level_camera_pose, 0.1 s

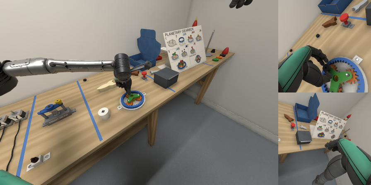R 238 -3 265, 0 100 1, 9 -1 100, 96, tips 15 -12 123, 21 106 124, 4 106 125, -13 107 122, -28 104 102. L -84 328 399, 0 100 1, 32 1 -95, 31, tips 15 -24 124, 24 -70 125, 6 -70 125, -10 -40 66, -21 -39 59. Base. Camera 385, -4 66 75, 100 7 0
R560499316500600501509499600096t500500500i500500500m500500500r500500500l500500500 L479582350500600501532501405031t500500500i500500500m500500500r500500500l500500500 B500500500

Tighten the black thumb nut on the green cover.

L479582350500600501573501431031r500500501
